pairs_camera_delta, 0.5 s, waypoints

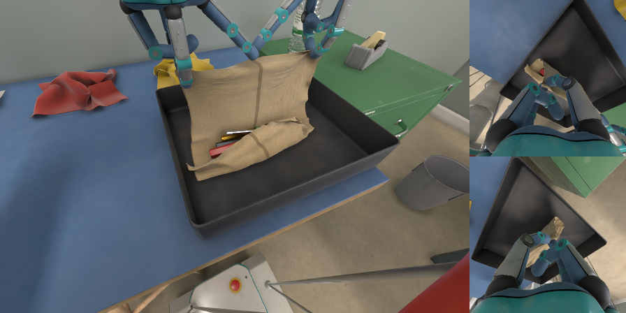R 127 -178 291, 1 63 78, 29 74 -60, 0, tips 0 -3 121, -17 0 79, 0 10 124, -98 0 107. L -67 -106 235, 0 63 78, -36 -73 59, 0, tips 0 6 122, -17 0 79, 0 -8 122, -98 0 106. Base. Head -26 52. Camera 253, 0 -62 -78

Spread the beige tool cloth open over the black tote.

R: position x=-5 y=-3 z=+9 rotation rx=+6.5 ry=-7.5 rz=-9.0 thumb thumb_x=+0 thumb_y=+3 thumb_z=-2 index index_x=+0 index_y=+0 index_z=+0 middle middle_x=+0 middle_y=-6 middle_z=-3 ring ring_x=+0 ring_y=+0 ring_z=+0 | L: position x=-2 y=-4 z=+10 rotation rx=+4.9 ry=+2.6 rz=+10.5 grip=-1 thumb thumb_x=+0 thumb_y=-3 thumb_z=-1 index index_x=+0 index_y=+0 index_z=+0 middle middle_x=+0 middle_y=+11 middle_z=-7 ring ring_x=+0 ring_y=+0 ring_z=+0 | base forward=+0 left=+0 turn_left=+0.0
